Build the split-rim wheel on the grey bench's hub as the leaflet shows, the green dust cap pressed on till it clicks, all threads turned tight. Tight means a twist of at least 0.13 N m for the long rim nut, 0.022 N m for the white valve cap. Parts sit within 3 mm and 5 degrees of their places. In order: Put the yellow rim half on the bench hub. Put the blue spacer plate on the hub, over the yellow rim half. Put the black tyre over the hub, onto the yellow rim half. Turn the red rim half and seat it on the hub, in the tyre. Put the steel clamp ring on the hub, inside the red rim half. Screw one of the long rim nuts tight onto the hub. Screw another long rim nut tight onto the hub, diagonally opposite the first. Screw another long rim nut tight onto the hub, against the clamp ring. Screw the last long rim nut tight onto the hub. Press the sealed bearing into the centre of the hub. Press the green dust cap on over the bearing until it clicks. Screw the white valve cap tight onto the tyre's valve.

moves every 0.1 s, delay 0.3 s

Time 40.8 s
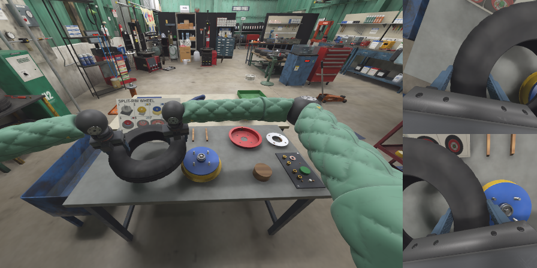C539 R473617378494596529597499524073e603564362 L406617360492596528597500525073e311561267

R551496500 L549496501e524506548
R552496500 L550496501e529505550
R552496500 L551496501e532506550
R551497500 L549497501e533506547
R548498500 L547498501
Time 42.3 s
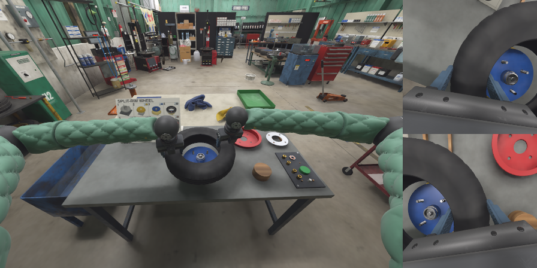C539 R532625380494596529597499523073e656566328 L465625362492596528597500525073e346571324

L497496499501500500500
R498497499 L497497499
R498499499 L497499499
R498501498 L496501499
R498505498 L497505499
R499508499 L497508499
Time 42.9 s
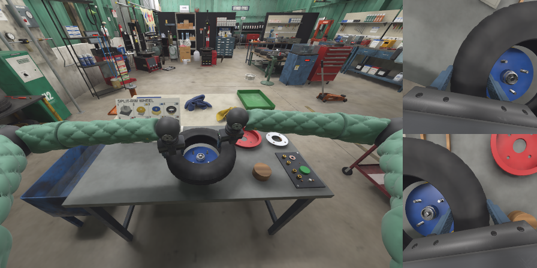C539 R533626380494596529597499523073e656566327 L466626362493596528597500525073e346572324

R499511499 L498511499
R500511499e497506501 L499512500
R500512498e497506501 L499513499
R500511498e498508500 L499512499
R499512498e499508500 L498512499
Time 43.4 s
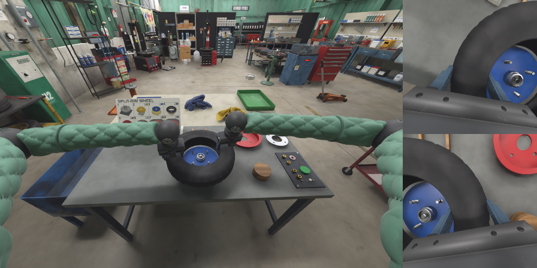C539 R532631380494596529597499523073e656569328 L465631362493596528597500524073e346574323

R500512499e498509500 L498512499
R500509499e497506501 L498509499
R500507498 L499507499
L498502499
R499499498 L498499499
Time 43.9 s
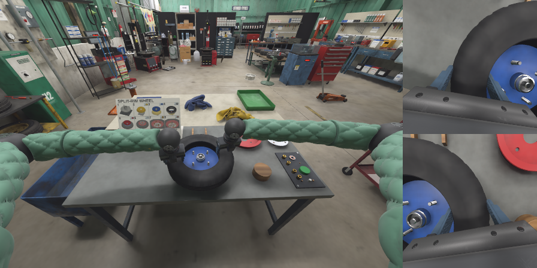C539 R532639380494596529597499523073e655572327 L465639362493596528597500524073e346578323

L498498500
hold
R499501499499499501525 L498500500500499500525
L498500500
hold
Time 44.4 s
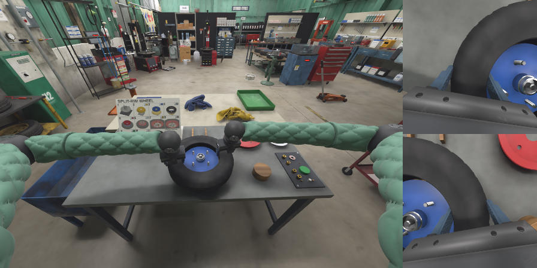C539 R532641380494595529597499524073e655573328 L465641362493596528597500524073e346580323

hold
R499498499 L500497499
R500490499 L500490499
R500481499 L500481499
R502470500500504501500 L503471501500501500500
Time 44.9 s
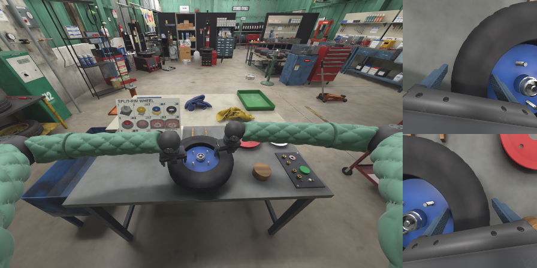C539 R532642380493596528597500524098e656573328 L465642363493596528597500524098e346580323

R504465502499509502500 L507465505500502500500e508481511
R508467504499516504500 L514467511499504500500e513481516
R511473507498523505500 L519473517499506501500e518487519
R514484508498528506500 L524483520499507501500e523495521
R516490510498531507460 L527490522499508500460e524497521
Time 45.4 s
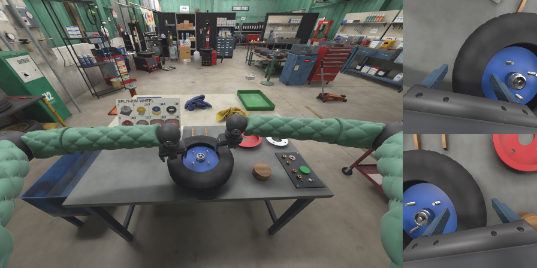C539 R533632381493596528598502519098e657569327 L466632364493596528597500523098e347575325

R517496510498533507460 L528496523499508500460
R516497510498532507460 L526497522499508500460
R516497509499533507460 L527497522499509500460
R515497509499532506460e503504497 L526497522500509500460
R515497509499532506460e502502498 L526497522500508500460
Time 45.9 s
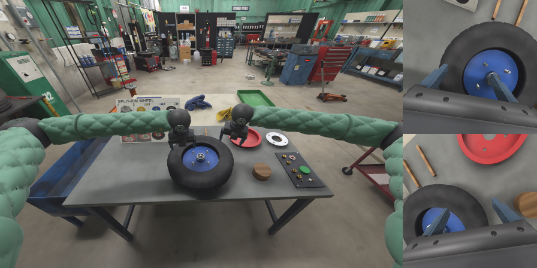C539 R540624385496596527595512470090e660568324 L478624374496596527599501511094e357570334

R516498510499532507460 L526498523500508499466
R516499509499532507500 L526499522499508499500
R516499510500533506500 L527499522500508500500
R515499510501533506500 L527499523500508500500
R516500510501533506500 L526500523500509500500
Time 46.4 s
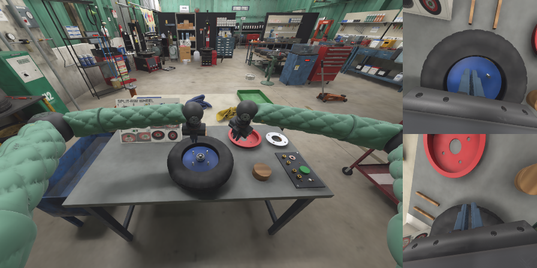C539 R549624391500597526561521424000e662570321 L492624386500597526600502496000e370570343

R515500509501532506500 L526500522500509499500
R516500510501532506500e500504499 L526500522500508499500e529500513
R516500510501532506500 L526500522500508500500
R516500509501533506500 L526500522500508500500
R516500509501533506500 L527501522500509499500
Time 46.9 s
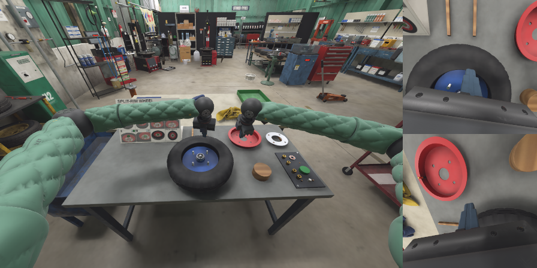C539 R557625396504597525506525403000e664573318 L506624398503597524598501481000e383570350

R516501509501533506500 L526500523500509499500
R515500510502532506500 L526500523500508500500
R515501510502533505500 L527501523501508500500
R515503509502533505500 L527503522501508499500
R515505509503533505500e498506501 L526506522501508499500
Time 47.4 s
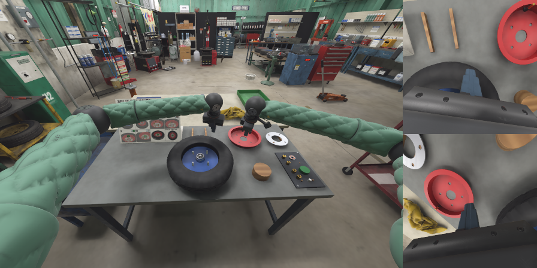C539 R566626401507597523450524417000e665574316 L520625410507597522594501467000e396570355

R515507509504532505500 L526508522500508499500
R516509510504533505500 L527509522501509500500
R516510510504532505500 L526509522501509499500
R516510510504532505500 L526509523501508499500
R515509509504533505500 L525509523501508499500
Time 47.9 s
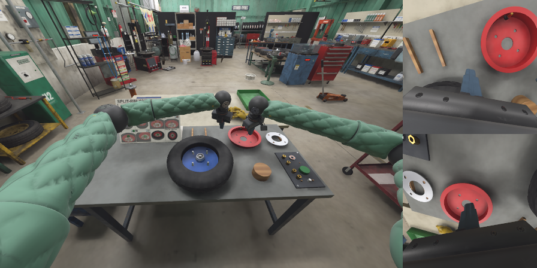C539 R574628407511597522410520460000e665577314 L534628422511597521588500453000e412571359

R515510509504533505500 L526509522501508500500
R515509510504532504500 L526509522501508499500
R516510509504533504500e495510503 L527510522501508499500
R515509509504531504500e495507504 L525509521501508499500
R515509508504530504500 L524508520501508499500
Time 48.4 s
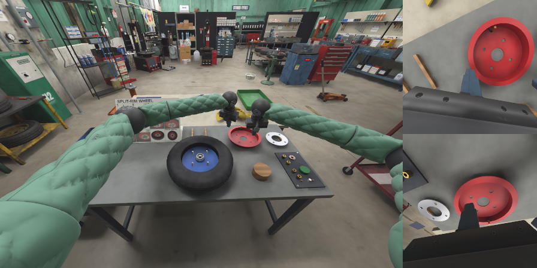C539 R582634412515597521402511517000e665582312 L547634434514597520580500441000e429574361

R512507507504525504500 L520506516501506500500
R508504504503519503500 L514504512501505500500
R504500502502510501500 L507501506
hold
R498498499500500500500
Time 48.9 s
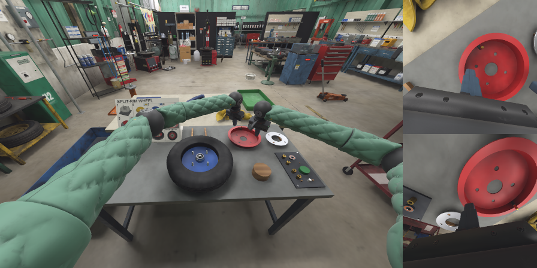C539 R590640417518597518424502565000e664585312 L560640445518597518572500430000e447576360

hold
hold
hold
hold
R498498499 L498497499
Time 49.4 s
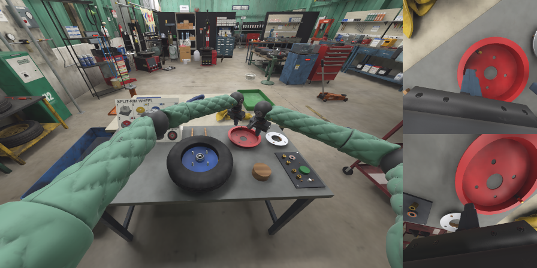C539 R591641418518597518430500572000e664586312 L562640447518597518570500428000e451577360

hold
hold
hold
R498507499 L499507497
R497516499 L500516496
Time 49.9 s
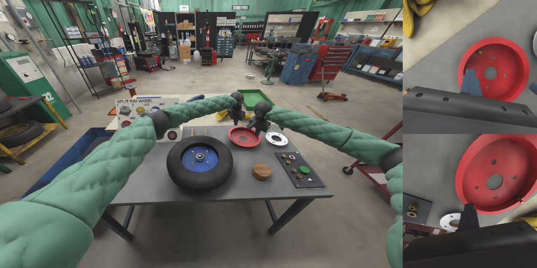C539 R591641418518597518430500571000e664586312 L562640447518597518570500429000e450577360

R497524499 L500525496
R498525499 L500526497
R499525499 L499526498
R499522498 L498521499
R500515497 L497515500
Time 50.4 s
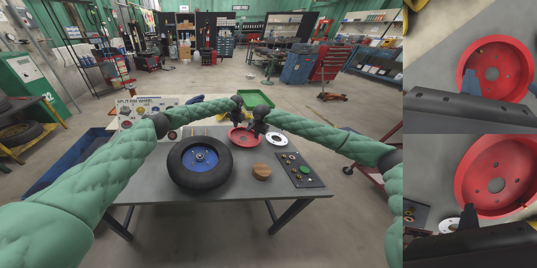C539 R590647418518597518430500571000e663588312 L562646447518597518570500428000e451580359

R502508495 L495508502
R504502494 L494502503
R504499494 L494499503
R503498496 L496497502
R502497496 L496496503
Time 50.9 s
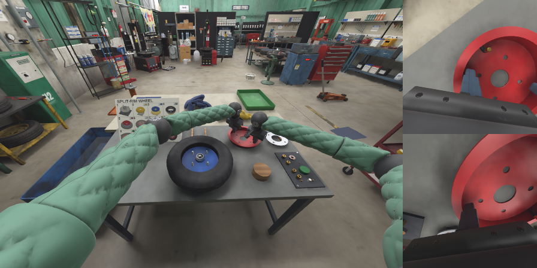C539 R591657417518597518430500572000e662592311 L561657447518597518570500428000e452585358

R502493497 L495493503
R503489497 L495488502
R503486497 L495485502
R502486496 L495485502
R502490497 L495489502
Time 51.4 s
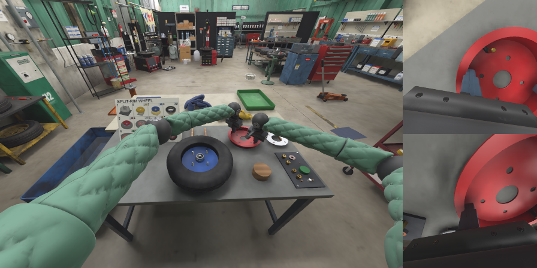C539 R591657416518597519430499571000e663592310 L561657448519597517570499428000e452585358

hold
hold
hold
R504497499499497499500 L493496500501496500500
R506497501499492499500 L490496498501492500500
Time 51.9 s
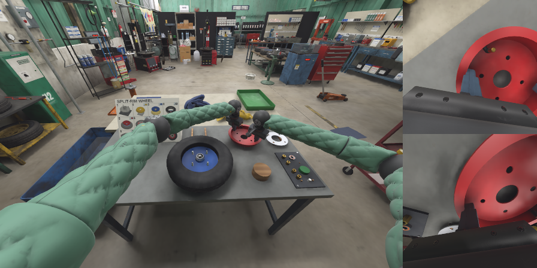C539 R591653416517597519430499571000e664591310 L561653447519597517570499428000e451583358

R508496505500488499500 L488496495501487500500
R509497507500484499500 L487496492501483501500
R510497509500483499500e500495502 L487497490501482501500
R510497510500481499500 L487497489501481501500
R509496511500481499500 L487497488500480501500
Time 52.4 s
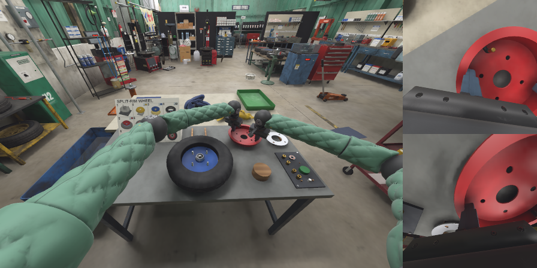C539 R593653418515597521422499562000e665590309 L559653445517597520578499437000e448583359

R509497511500481499500 L488497487500480501500
R508496512500481499500 L489497487500481500500
R507496513500481499500 L490497487501481500500
R507497514500481499500 L491497486501480501500
R506497513500481499500 L492497485500480501500
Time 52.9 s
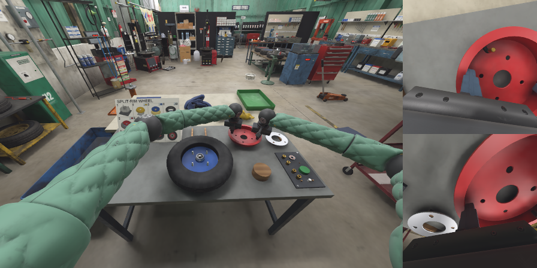C539 R596654424507597524406499534000e666587308 L555653439509597524594499466000e442583359

R505496513500482499500 L494497485500481501500
R504496514501481499500 L494497485500480501500
R503496515501481499500 L496497484500480501500
R502496514501481498500 L496497484500480501500
R501496514501481498500 L497498484500481501500
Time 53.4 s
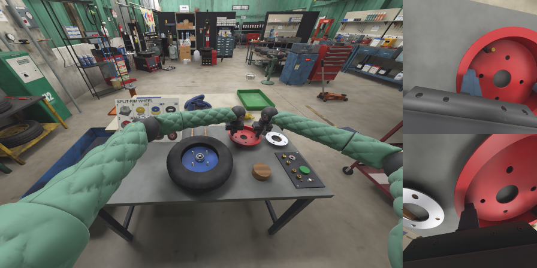C539 R597654431499597525400499501000e665587310 L553653432501597526600499498000e440583359

R500496514501481499500 L499498483500481501500
R499497514501482499500 L500498484499481501500
R498497514501482499500 L501498484499480501500
R497498514501481499500 L502500484500481501500
R497499513501481499500 L503501484500481501500
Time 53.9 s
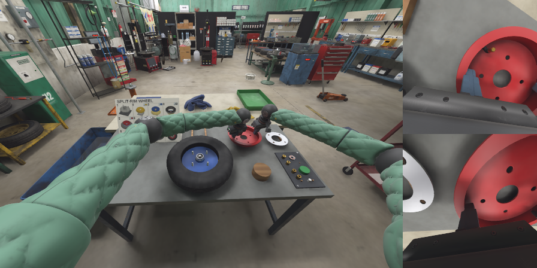C539 R596654438491597524405499467000e662587313 L554653424492596525595499532000e442584359

R496501512501482499500 L504502485500482500500
R496503512501483499500 L504504486499482500500
R497504510501487499500e484504516 L503506488499486501500
R499504507501491499500 L502506491499490501500
R501500505 L500503493
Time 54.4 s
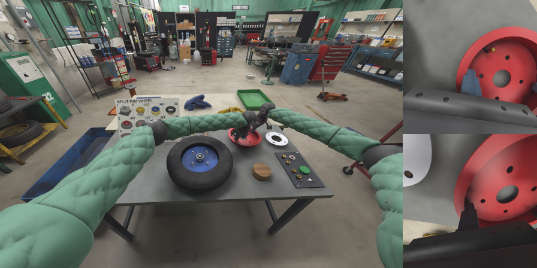C539 R592656444483597519421499439000e657589319 L557655418485597521579499561000e448587358

hold
R503498502501500499500
hold
hold
R502498501 L497498498
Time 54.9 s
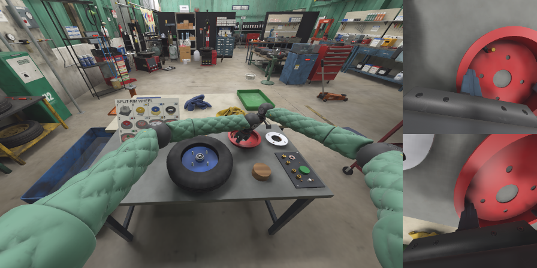C539 R590658447481597518429499430000e654589322 L559657416483597519572499570000e451590357

R501498500 L499498499
R499496498 L500496501
R497493496 L502493502
R496484495 L503484502
R497476496501499500500 L502476501500501500500
R499469496501496498500 L500470502500504500500
R502468494501492496500 L497469504499509500500
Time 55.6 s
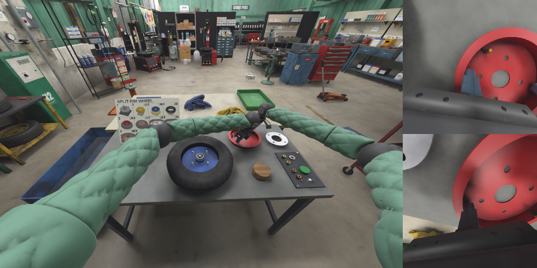C539 R590657446482597518428500430000e655589322 L560656417482597518572500570000e453589357

R504472491502486493500 L494473507497517499500
R507480488502481491500 L492480511496524499500
R508487485502477489500 L491489514496528499500
R508493481502476489500 L493493517497530498500
R506497477501475489500 L494496520497531498500
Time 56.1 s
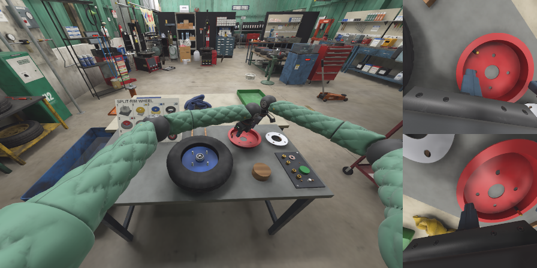C539 R591644443486597518440506421000e657583321 L559643420486597519583501556000e451582359

R506497475500474488500 L494497523498532498500
R502497475500475488500 L498498524499531498500
R499498473499475488500 L500498525500531498500
R496498474498475489500 L505498523501531498500
R493499475498474488500 L507498523501532498500
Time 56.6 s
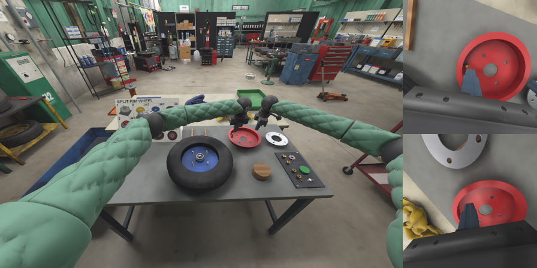C539 R595641433498599517482516403000e662579316 L556641430498598518600501505000e445579360

R491498477498474488500e498495504 L509498521502532498500
R490498480497475489500e496494507 L509498518503531498500
R490496483496476489500 L510497515504531498500
R490497486496478490500 L509497512504529498500
R492497489496482491500 L507497509504523498500
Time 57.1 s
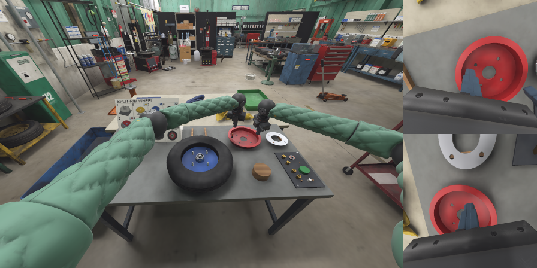C539 R592641421511598517529513405000e665575313 L559641443511598516588498452000e449578360

R494498492497486493500 L505497505503517498500
R496497496498492497500 L503497501502509499500
R498497498
hold
hold
